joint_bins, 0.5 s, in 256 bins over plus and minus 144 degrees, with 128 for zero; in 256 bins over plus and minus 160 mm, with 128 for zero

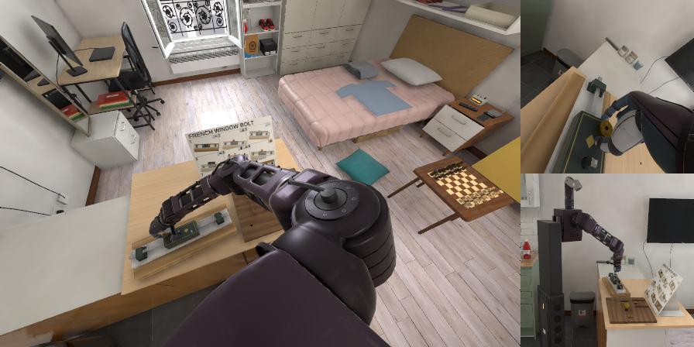R joints 54 15 -98 64 52 -25 17, 505 46 112, 0 0 -100, 63 77 0, 15, tips 11 20 104, 18 57 106, 6 38 53, -8 36 47, -18 35 43. Torso joints 919. Base. Head -48 55. Camera 100 -55 810, 38 -43 -82, -74 -67 0

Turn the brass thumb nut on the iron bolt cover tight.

126 123 138 113 165 115 65 34 129 131 128 124 126 128 128 127 135 128 127 134 129 127 134 128 128 128 128 128 128
